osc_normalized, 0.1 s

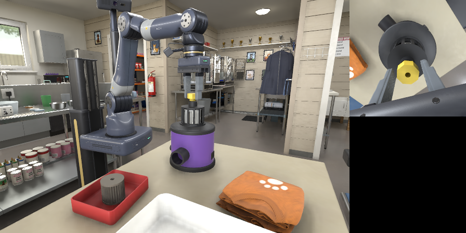R 509 -181 238, -1 0 -100, -83 56 1, 46. Base. Camera 690 -787 299, -37 91 -21, 93 37 -1

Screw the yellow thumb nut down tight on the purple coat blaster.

[0.003, 0.003, -0.001, -0.004, 0.005, 0.177, 0.88, 0.000, 0.000, 0.000]
